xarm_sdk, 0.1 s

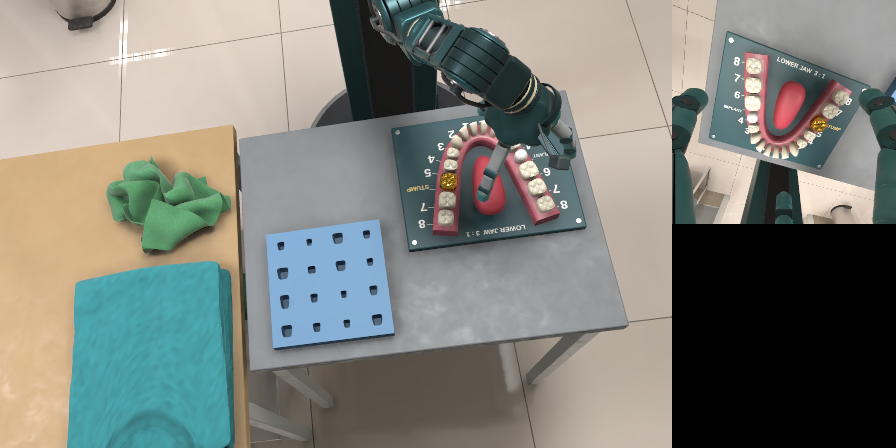R 397 207 200, 0 0 -100, -6 -100 0, 148, tips 0 -85 153, 73 42 153, -73 42 153. Base. Camera 868 64 1110, -36 -13 -92, -3 99 -12
arm.set_servo_cartesian([396.8, 206.7, 200.0, -180.0, 0.2, -3.2])
arm.set_gripper_position(850)
arm.move_thumb(0.0, -84.6, 152.6)
arm.move_index(72.6, 41.9, 152.9)
arm.move_middle(-72.8, 42.0, 152.6)
base.move(0.0, 0.0, 0.0)

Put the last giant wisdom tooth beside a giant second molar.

finish()
